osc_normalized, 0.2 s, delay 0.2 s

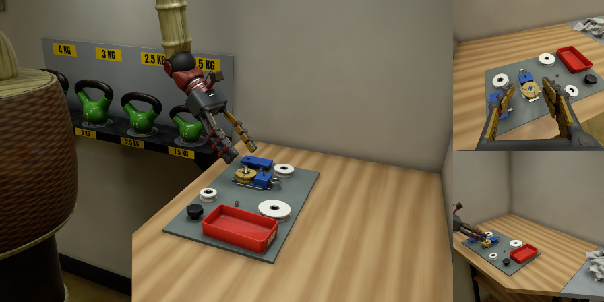R 411 -425 936, -10 -77 -63, -99 12 1, 66. Base. Camera -324 -907 1303, 75 53 -39, 59 -81 2

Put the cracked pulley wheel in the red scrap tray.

[0.001, -0.009, -0.009, -0.006, -0.004, -0.003, 0.00, 0.000, 0.000, 0.000]
